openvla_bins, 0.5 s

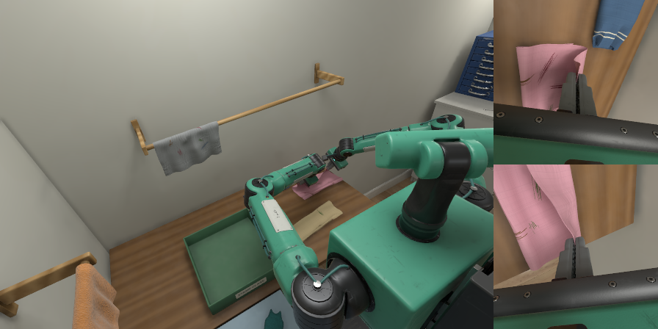R 451 14 1343, -11 46 88, -46 -81 36, 2. L 285 91 1283, -10 46 88, -47 -80 36, 2. Base. Camera 1730, -13 -79 -60

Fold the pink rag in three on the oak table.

139 147 120 152 117 137 7 139 147 119 152 117 137 7 128 128 128
